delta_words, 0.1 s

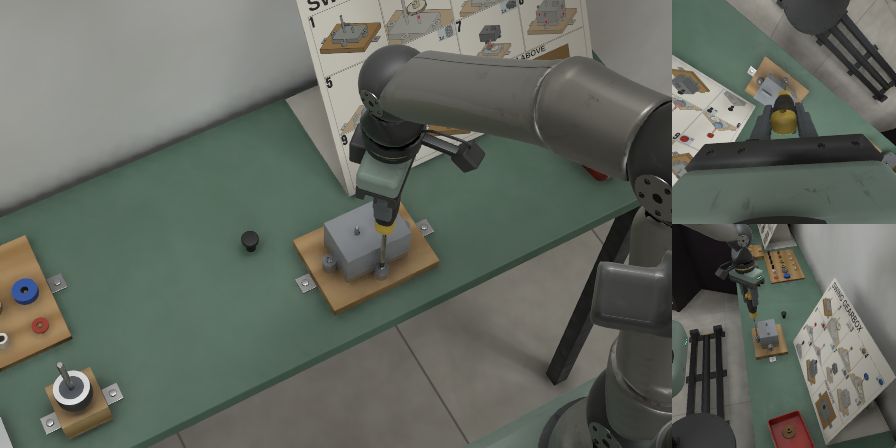R 75 1119 690, 2 100 1, -34 2 -94, 31. Camera 1331, 1 86 50, 100 -1 0

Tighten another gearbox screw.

R down 4 cw 29 close 6
